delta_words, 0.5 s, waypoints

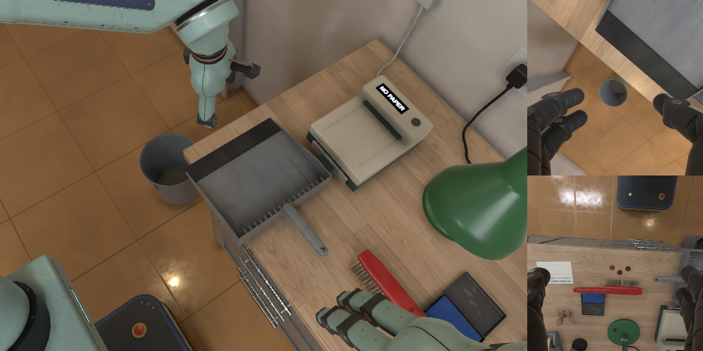R 164 453 -22, 0 100 0, -59 0 81, 152, tips 0 -92 177, 15 90 178, -15 90 178. L -50 684 490, 3 98 20, -19 20 -96, 83, tips 0 58 177, 15 -47 178, -15 -47 178. Camera 1737, 6 91 42, 100 -6 0

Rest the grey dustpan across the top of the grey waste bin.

R up 1 away 1 tipaway 0i500500500m500500500 L right 16 down 5 near 111 tipaway 5 cw 20 tipright 2 close 30t500482500i500514500m500514500
